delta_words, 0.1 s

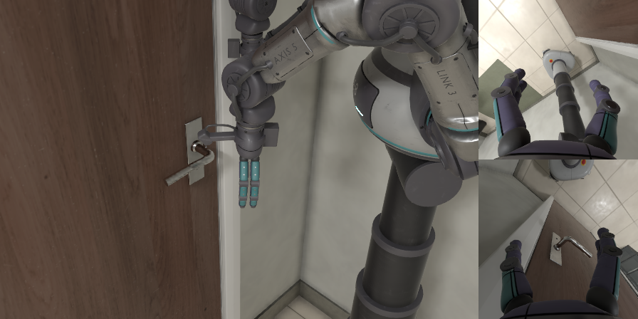R 22 456 857, 0 100 0, 1 0 -100, 83, tips 0 -50 96, 8 49 97, -8 49 97. L 10 463 597, -5 100 7, -6 -8 100, 74, tips 0 43 96, 8 -42 97, -8 -42 97. Camera 1609, 0 58 81, 100 0 0

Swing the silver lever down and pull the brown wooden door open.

R right 27 away 19 L left 8 down 17 away 24 tipaway 7 ccw 5 tipleft 4 close 18t500491500i500511500m500511500
